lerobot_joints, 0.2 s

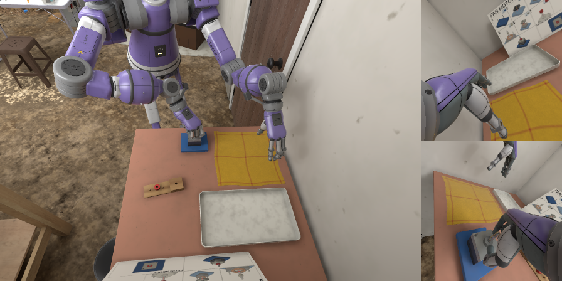R joints 106 31 -112 119 31 -61 86, 447 0 876, 1 2 -100, 92 39 2, 17, tips 17 24 107, 17 69 108, 7 44 74, -10 40 66. L joints 70 12 -9 77 19 -85 -3, 659 200 961, 0 0 -100, -99 17 0, 96, tips 15 12 123, 21 -106 124, 4 -106 125, -13 -107 122. Torso joints 452. Base. Camera 960 -206 1564, -52 30 -80, 43 90 6
{"right_j1.pos": 106.3, "right_j2.pos": 30.9, "right_j3.pos": -111.9, "right_j4.pos": 118.7, "right_j5.pos": 30.6, "right_j6.pos": -61.5, "right_j7.pos": 86.3, "right_grip.pos": 18, "right_thumb_x.pos": 16.8, "right_thumb_y.pos": 24.5, "right_thumb_z.pos": 106.5, "right_index_x.pos": 17.1, "right_index_y.pos": 69.0, "right_index_z.pos": 107.8, "right_middle_x.pos": 6.6, "right_middle_y.pos": 43.7, "right_middle_z.pos": 73.6, "right_ring_x.pos": -9.9, "right_ring_y.pos": 40.0, "right_ring_z.pos": 65.7, "left_j1.pos": 70.0, "left_j2.pos": 12.1, "left_j3.pos": -8.8, "left_j4.pos": 77.2, "left_j5.pos": 19.1, "left_j6.pos": -84.9, "left_j7.pos": -2.7, "left_grip.pos": 100, "left_thumb_x.pos": 15.0, "left_thumb_y.pos": 12.0, "left_thumb_z.pos": 123.1, "left_index_x.pos": 21.1, "left_index_y.pos": -105.7, "left_index_z.pos": 124.2, "left_middle_x.pos": 4.0, "left_middle_y.pos": -106.2, "left_middle_z.pos": 125.3, "left_ring_x.pos": -12.5, "left_ring_y.pos": -106.9, "left_ring_z.pos": 121.5, "t1.pos": 452.1, "forward.pos": 0.0, "left.pos": 0.0, "turn_left.pos": 0.0}

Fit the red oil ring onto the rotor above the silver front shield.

{"right_j1.pos": 109.0, "right_j2.pos": 34.4, "right_j3.pos": -112.6, "right_j4.pos": 118.5, "right_j5.pos": 33.5, "right_j6.pos": -58.2, "right_j7.pos": 83.6, "right_grip.pos": 19, "right_thumb_x.pos": 16.8, "right_thumb_y.pos": 23.4, "right_thumb_z.pos": 106.5, "right_index_x.pos": 17.1, "right_index_y.pos": 70.1, "right_index_z.pos": 107.7, "right_middle_x.pos": 6.6, "right_middle_y.pos": 43.7, "right_middle_z.pos": 74.1, "right_ring_x.pos": -9.9, "right_ring_y.pos": 40.0, "right_ring_z.pos": 65.8, "left_j1.pos": 69.8, "left_j2.pos": 12.1, "left_j3.pos": -8.9, "left_j4.pos": 76.9, "left_j5.pos": 19.1, "left_j6.pos": -84.5, "left_j7.pos": -2.8, "left_grip.pos": 100, "left_thumb_x.pos": 15.0, "left_thumb_y.pos": 12.0, "left_thumb_z.pos": 123.1, "left_index_x.pos": 21.1, "left_index_y.pos": -105.7, "left_index_z.pos": 124.2, "left_middle_x.pos": 4.0, "left_middle_y.pos": -106.2, "left_middle_z.pos": 125.3, "left_ring_x.pos": -12.5, "left_ring_y.pos": -106.9, "left_ring_z.pos": 121.5, "t1.pos": 453.9, "forward.pos": 0.0, "left.pos": -0.1, "turn_left.pos": 0.0}
